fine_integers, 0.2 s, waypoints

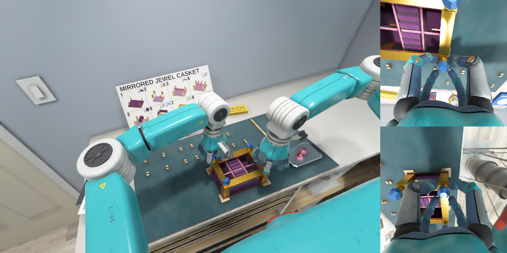R 326 -115 114, 0 0 -100, -66 75 0, 33, tips 0 -23 122, 23 0 123, 0 23 123, -23 0 123. L 427 33 112, -1 0 -100, -77 64 1, 33, tips 0 23 123, 23 0 123, 0 -23 122, -23 0 123. Base. Camera 93 191 611, 71 -19 -68, -33 -94 -9
32632,-11483,11365,11099,-29381,48,3315,0,-2328,12240,2253,0,12256,0,2328,12311,-2307,0,12266,42695,3288,11231,13267,-28389,-94,3291,0,2347,12258,2334,0,12271,0,-2284,12238,-2329,0,12284,0,0,0

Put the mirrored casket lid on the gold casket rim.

32641,-11457,11371,11113,-29382,42,3737,0,-2575,12290,2497,0,12342,0,2558,12333,-2642,0,12272,42680,3275,11228,13261,-28389,-88,3778,0,2479,12255,2591,0,12249,0,-2531,12197,-2588,0,12243,16,-2,0
